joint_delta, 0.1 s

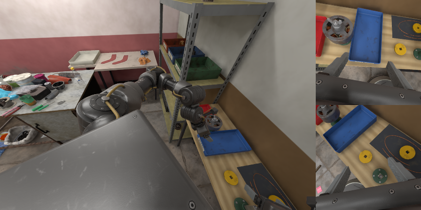R joints 88 31 -108 141 -67 -52 -19, 433 -138 1009, 52 31 -80, 51 -86 0, 90. L joints 69 41 -80 132 -72 -43 -45, 480 156 1009, 51 -32 -80, -54 -84 0, 90. Torso joints 837. Base. Camera 94 66 1532, 38 57 -73, 83 -55 0

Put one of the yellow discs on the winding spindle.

R502497498502497498507500 L501500499503498499504500 B500500435
